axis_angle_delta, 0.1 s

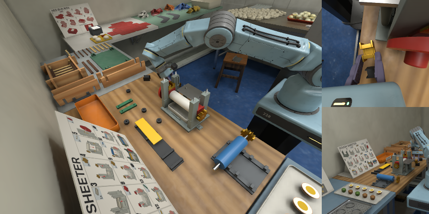R 387 -466 73, -20 56 -80, 94 33 0, 27. Base. Camera 816 19 539, -41 -59 -70, -78 62 -6

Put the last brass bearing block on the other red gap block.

position: 0.2 0.7 5.2; rotation: 0.02 0.02 1.00 8.9; gripper: 0.0
base: 0.0 0.0 0.0
